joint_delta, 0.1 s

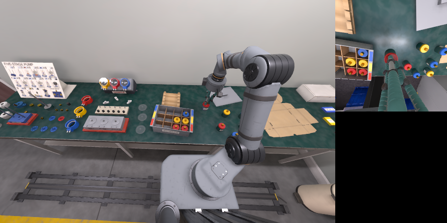R joints 56 -60 24 97 -19 69 -59, 513 -103 178, -1 -1 -100, 70 -71 0, 15. Torso joints 741. Base. Head 0 54. Camera 13 169 765, 58 0 -81, 0 -100 0

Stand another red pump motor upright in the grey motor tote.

R507414480532509489580485 B500500500 E499500
